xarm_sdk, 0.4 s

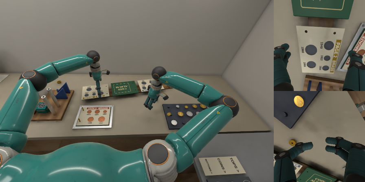R 458 -287 73, 0 0 -100, -74 67 0, 29, tips 0 -24 129, 12 23 131, -12 22 130. L 624 58 65, 0 0 -100, -98 -19 0, 126, tips 0 86 139, 12 -85 140, -12 -85 140. Base. Camera -30 -130 651, 72 -8 -68, -6 -100 6
right.set_servo_cartesian([458.0, -287.1, 73.1, 179.9, 0.2, -132.2])
right.set_gripper_position(199)
right.move_thumb(0.0, -24.2, 129.4)
right.move_index(11.5, 22.6, 131.0)
right.move_middle(-11.5, 22.2, 130.4)
left.set_servo_cartesian([624.4, 57.6, 64.6, -179.8, 0.1, -79.1])
left.set_gripper_position(850)
left.move_thumb(0.0, 86.0, 138.9)
left.move_index(11.5, -84.6, 139.7)
left.move_middle(-11.5, -84.5, 139.7)
base.move(0.0, 0.0, 0.0)

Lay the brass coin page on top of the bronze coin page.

right.set_servo_cartesian([458.1, -287.0, 73.1, 179.9, 0.2, -132.2])
right.set_gripper_position(198)
right.move_thumb(0.0, -23.7, 129.4)
right.move_index(11.5, 22.8, 131.0)
right.move_middle(-11.5, 21.9, 130.5)
left.set_servo_cartesian([624.6, 57.0, 36.6, -179.1, 0.0, -79.2])
left.move_thumb(0.0, 74.1, 145.9)
left.move_index(11.5, -74.6, 146.7)
left.move_middle(-11.5, -74.5, 146.7)
base.move(0.1, -0.1, 0.0)
